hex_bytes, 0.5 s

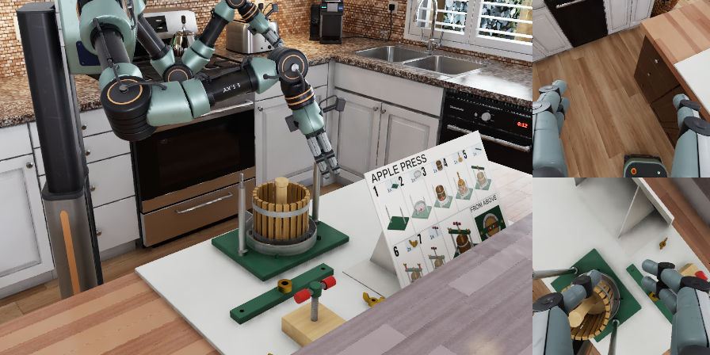R 133 472 1104, 39 92 2, 5 0 -100, 50, tips 0 -34 146, 12 33 147, -12 33 147. L 55 381 1878, 66 74 15, 20 3 -98, 126, tips 0 75 145, 12 -74 147, -12 -74 147. Base. Camera 746, 0 42 91, 100 0 0

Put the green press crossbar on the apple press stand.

53A9E6A718C468E54599D8008008008008008008008008007FE8017FB800800800000800800800800800800800800800800800800
